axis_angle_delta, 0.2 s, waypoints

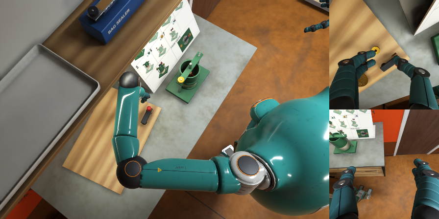R 320 -375 313, 66 25 -71, 34 -94 0, 126, tips 0 -75 146, 12 74 147, -12 74 147. L 507 349 92, 4 1 -100, -25 -97 -1, 38, tips 0 28 146, 12 -27 146, -12 -27 147. Base. Camera 159 435 1048, 25 -17 -95, -58 -81 -1

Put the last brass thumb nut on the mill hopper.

right position: 0.0 0.0 0.0; thumb: 0.0 0.0 0.0; index: 0.0 0.0 0.0; middle: 0.0 0.0 0.0
left position: 0.5 2.1 -2.0; rotation: 0.00 0.24 0.97 11.5; thumb: 0.0 0.0 0.0; index: 0.0 0.0 0.0; middle: 0.0 0.0 0.0
base: 0.0 0.0 0.0
